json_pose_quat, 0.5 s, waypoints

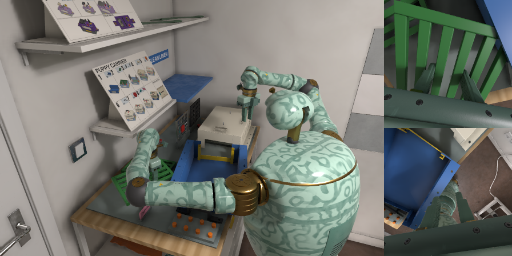R 439 -171 1195, 0 1 -100, 0 -100 -1, 30. L 536 315 1009, 10 -6 -99, -99 3 -10, 47. Base. Camera -348 722 1728, 73 -52 -45, -59 -81 -1
{"right": {"position": [0.439, -0.171, 1.195], "rotation": [0.003, -1.000, -0.001, 0.000], "gripper": 0.030}, "left": {"position": [0.536, 0.315, 1.009], "rotation": [0.015, -0.694, 0.717, -0.056], "gripper": 0.047}, "base": [0.000, 0.000, 0.000]}

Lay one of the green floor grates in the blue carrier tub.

{"right": {"position": [0.439, -0.172, 1.196], "rotation": [0.000, -1.000, 0.000, 0.001]}, "left": {"position": [0.545, 0.324, 0.995], "rotation": [0.012, -0.695, 0.717, -0.057], "gripper": 0.037}}
